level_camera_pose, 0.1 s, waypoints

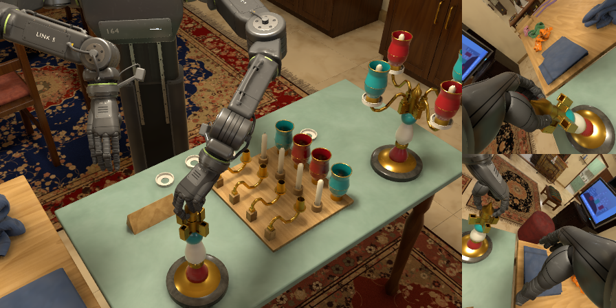R -251 722 818, 0 100 0, 9 0 -100, 81, tips 13 -10 103, 18 89 104, 3 90 105, -11 90 102, -24 88 86. L -88 816 735, 0 100 0, 78 0 63, 25, tips 13 -22 105, 20 -60 105, 5 -58 105, -9 -35 47, -18 -35 43. Base. Camera 1090, 0 67 74, 100 1 0
R437681454500600500509500400081t500500500i500500500m500500500r500500500l500500500 L478704434500600500578500563025t500500500i500500500m500500500r500500500l500500500 B500500500

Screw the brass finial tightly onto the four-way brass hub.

L478704434500600500527500596028t501502500i500497500m500497500r500501501l501501500 B500500499
